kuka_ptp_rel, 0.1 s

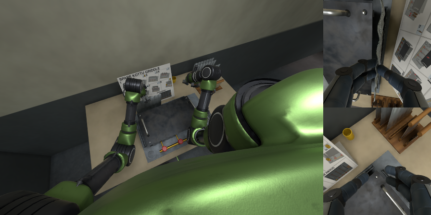R joints 33 7 131 38 -108 104, 481 -417 257, 32 -30 -90, -57 -82 7, 30, tips 0 -24 146, 12 23 146, -12 23 146. L joints -34 20 105 -8 -89 -144, 520 -97 202, -10 -25 -96, 99 -3 -10, 0, tips 0 7 144, 12 -7 146, -12 -7 146. Torso joints 657. Base. Camera 94 -27 845, 44 -19 -88, -39 -92 0

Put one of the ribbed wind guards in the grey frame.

L: PTP_REL {A1 -0.01, A2 -0.17, A3 -0.21, A4 -0.01, A5 0.38, A6 0.06}
L: GRIP(0.5)
